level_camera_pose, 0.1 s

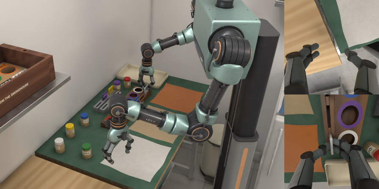R 43 1040 1713, 0 100 0, -90 0 43, 1, tips 0 -9 145, 12 9 146, -12 9 146. L -75 927 1005, 0 100 0, 77 0 63, 66, tips 0 42 146, 12 -41 146, -12 -41 146. Base. Camera 1106, 1 54 84, 100 -2 0
R511760678500600500410500543001t500500500i500500500m500500500 L481732501500600500577500563066t500500500i500500500m500500500 B500500500

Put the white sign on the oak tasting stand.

R511760678500600500410500543005t500498500i500502500m500502500 Lt500501500
